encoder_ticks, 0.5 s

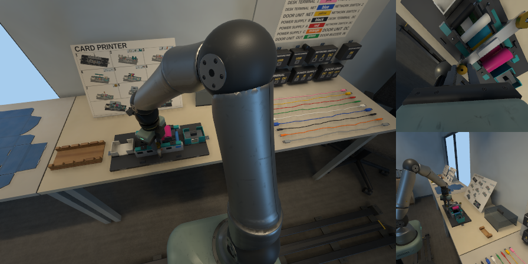R joints -10 21 23 115 -11 46 -15, 430 220 110, 0 0 -100, 81 -59 0, 25. Torso joints 445. Base. Head -11 50. Camera 7 135 671, 62 -13 -77, -20 -98 0
1934,2289,2308,3354,1922,2569,1879,25,445,0,0,2048,1917,2622

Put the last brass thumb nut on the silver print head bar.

1813,2279,2162,3353,1999,2565,2490,0,445,0,0,2048,1918,2622
